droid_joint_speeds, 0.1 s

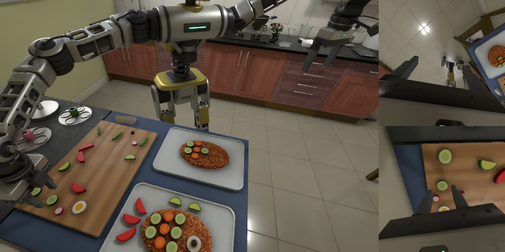R joints 70 71 -88 49 -84 73 -84, 408 -620 858, 0 0 -100, -88 47 0, 45. L joints -32 132 35 95 124 -83 27, 439 322 1122, 0 0 -100, 0 -100 0, 110. Torso joints 435. Base. Camera 776 -356 1357, -65 34 -68, 42 90 5

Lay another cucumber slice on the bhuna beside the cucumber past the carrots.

[-0.27, -0.19, 0.00, -0.30, 0.15, -0.24, -0.15, 0.59, -0.01, 0.01, 0.00, -0.01, 0.00, 0.00, 0.00, 0.00, 0.001, 0.000, 0.000, 0.00]
